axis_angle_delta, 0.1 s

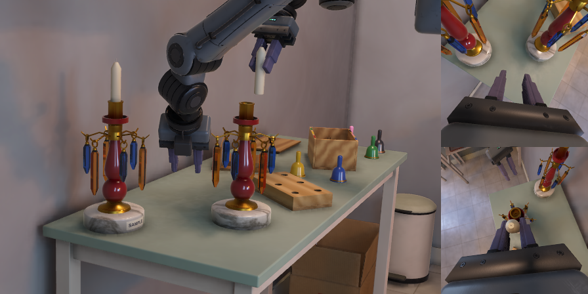R 418 28 356, 15 57 -81, 97 -26 0, 24. L 493 290 176, 16 -58 -80, -97 -26 0, 36. Base. Camera 21 1584 518, 29 -93 -22, -95 -31 4

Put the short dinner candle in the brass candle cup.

right position: 0.2 1.0 0.0; gripper: 1.6
left position: 0.0 0.0 0.0
base: 0.0 0.0 0.0
